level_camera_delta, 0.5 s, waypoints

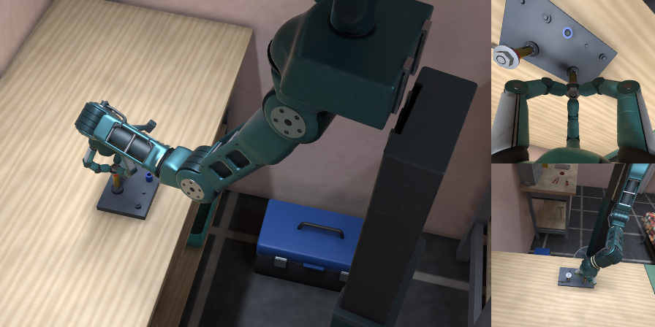R -233 1341 1137, 1 100 0, -20 0 -98, 20, tips 0 -19 135, 16 9 135, -15 9 135. Base. Camera 1432, 4 75 66, 100 -5 0

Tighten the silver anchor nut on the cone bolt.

R500500500500408500492t500505500i496497500m504497500 B500500500
